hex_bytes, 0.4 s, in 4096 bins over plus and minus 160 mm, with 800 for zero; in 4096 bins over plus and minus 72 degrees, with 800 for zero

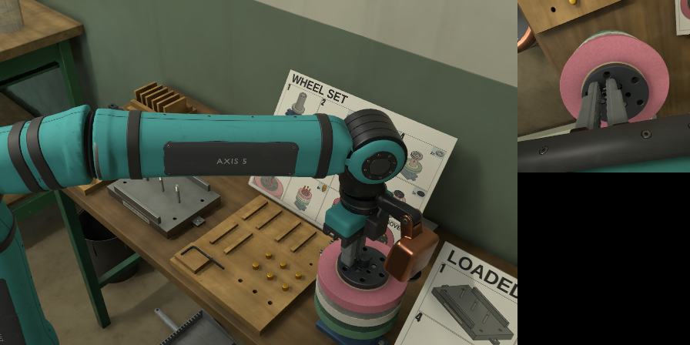R 154 637 576, 0 100 1, 75 0 67, 9. Base. Camera 1644, 0 62 78, 100 0 0

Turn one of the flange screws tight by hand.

7ED7C87F97FD7FC3B3C8E800800800
